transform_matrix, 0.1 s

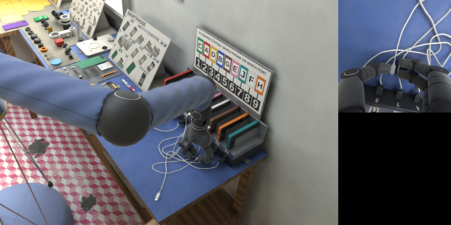R 712 -591 12, 2 1 -100, -20 98 1, 16, tips 0 -20 158, 15 19 160, -15 18 160. Base. Camera 107 -1206 1001, 45 60 -66, 81 -59 1
matrix: -0.980 -0.195 0.023 0.712 -0.195 0.981 0.014 -0.591 -0.025 0.010 -1.000 0.012; gripper: 0.016; thumb: 0.000 -0.020 0.158; index: 0.015 0.019 0.160; middle: -0.015 0.018 0.160
base: 0.000 0.000 0.000

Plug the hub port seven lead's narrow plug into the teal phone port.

matrix: -0.981 -0.194 0.022 0.712 -0.194 0.981 0.014 -0.586 -0.025 0.010 -1.000 0.012; gripper: 0.012; thumb: 0.000 -0.017 0.158; index: 0.015 0.016 0.160; middle: -0.015 0.016 0.160
